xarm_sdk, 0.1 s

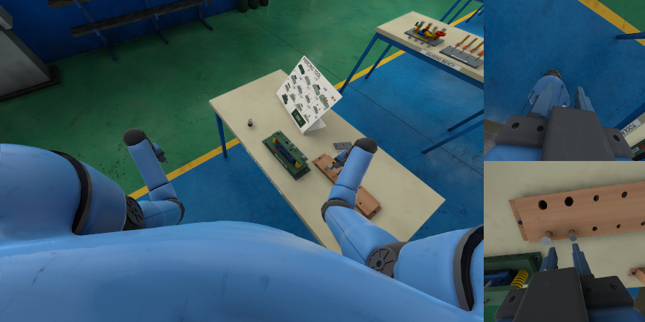R 531 -424 102, 0 1 -100, -68 -73 -1, 31. L 393 478 144, 0 0 -100, 85 -52 0, 44. Base. Camera 94 11 875, 46 8 -88, 16 -99 0
right.set_servo_cartesian([530.9, -424.4, 101.6, -179.7, 0.2, -43.1])
right.set_gripper_position(285)
left.set_servo_cartesian([393.3, 478.3, 144.3, 179.9, 0.1, 58.7])
left.set_gripper_position(399)
base.move(0.0, 0.0, 0.0)

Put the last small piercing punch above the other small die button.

right.set_servo_cartesian([521.3, -444.2, 94.3, -180.4, 0.1, -42.6])
left.set_servo_cartesian([393.4, 478.2, 144.3, 180.0, 0.1, 58.6])
base.move(0.2, -0.1, 0.0)
